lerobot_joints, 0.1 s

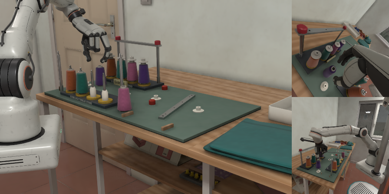R joints -77 45 54 -74 117 74, 339 614 145, 0 0 -100, 82 -58 0, 58, tips 21 27 176, 34 106 178, 9 106 178, -14 57 94, -30 55 85. Torso joints 424. Base. Camera 281 -1173 466, 15 95 -28, 99 -17 -3
{"j1.pos": -76.8, "j2.pos": 45.4, "j3.pos": 54.0, "j4.pos": -73.6, "j5.pos": 117.4, "j6.pos": 74.0, "grip.pos": 43, "thumb_x.pos": 21.1, "thumb_y.pos": 26.6, "thumb_z.pos": 176.2, "index_x.pos": 33.5, "index_y.pos": 105.8, "index_z.pos": 177.8, "middle_x.pos": 9.3, "middle_y.pos": 106.1, "middle_z.pos": 177.9, "ring_x.pos": -13.9, "ring_y.pos": 57.1, "ring_z.pos": 93.7, "little_x.pos": -30.0, "little_y.pos": 55.5, "little_z.pos": 84.5, "t1.pos": 424.5, "forward.pos": 0.0, "left.pos": 0.0, "turn_left.pos": 0.0}

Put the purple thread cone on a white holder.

{"j1.pos": -76.1, "j2.pos": 47.7, "j3.pos": 52.4, "j4.pos": -72.9, "j5.pos": 115.9, "j6.pos": 74.6, "grip.pos": 43, "thumb_x.pos": 21.1, "thumb_y.pos": 26.8, "thumb_z.pos": 176.2, "index_x.pos": 33.5, "index_y.pos": 105.8, "index_z.pos": 177.8, "middle_x.pos": 9.3, "middle_y.pos": 106.3, "middle_z.pos": 177.9, "ring_x.pos": -13.9, "ring_y.pos": 57.1, "ring_z.pos": 92.9, "little_x.pos": -30.4, "little_y.pos": 55.5, "little_z.pos": 84.7, "t1.pos": 424.4, "forward.pos": 0.0, "left.pos": 0.1, "turn_left.pos": 0.0}
